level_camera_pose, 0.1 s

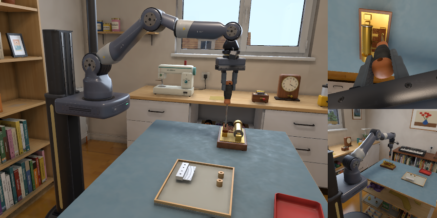R 272 176 1034, 1 100 0, -99 1 -13, 31. Base. Camera 422, 0 26 97, 100 -2 0
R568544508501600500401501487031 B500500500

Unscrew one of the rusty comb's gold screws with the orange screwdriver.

R568544508501600500406501534021
